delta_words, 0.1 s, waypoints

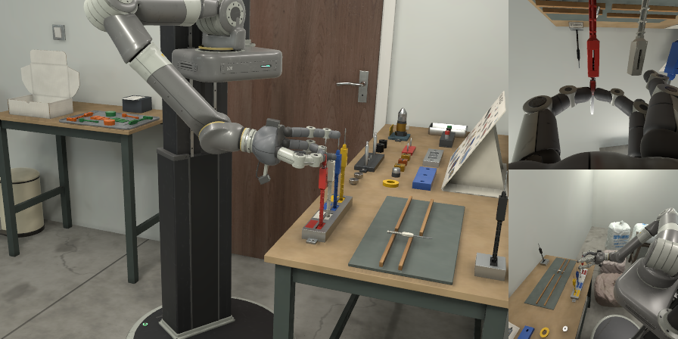R 174 362 1336, 95 13 -28, 28 -6 96, 3, tips 0 -15 158, 30 95 176, 0 11 160, -30 95 176. Base. Camera 556, 0 28 96, 100 -2 0

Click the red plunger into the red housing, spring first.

R down 9 tipleft 1 close 3t500501499i500500500m500497499r500500500 B501500500
